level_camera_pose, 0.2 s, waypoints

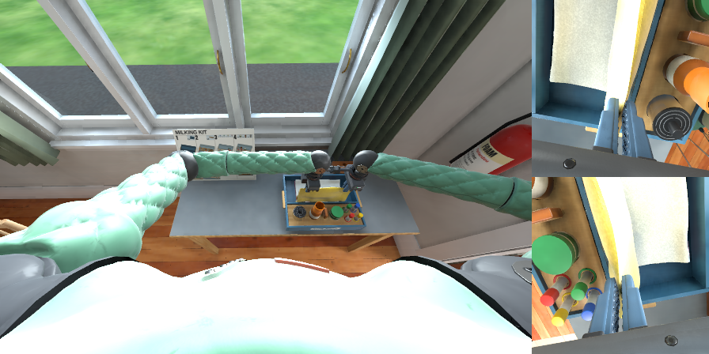R 376 744 406, 0 100 0, -1 0 100, 6. L 196 744 404, 0 100 0, 1 0 -100, 6. Base. Head 0 57. Camera 900, 0 84 53, 100 0 0
R594686351500600500499500600006 L549686351500600500501500400006 B500500500 E500500

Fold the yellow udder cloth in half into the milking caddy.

R594688355500600500499500600007 L549688354500600500501500400007
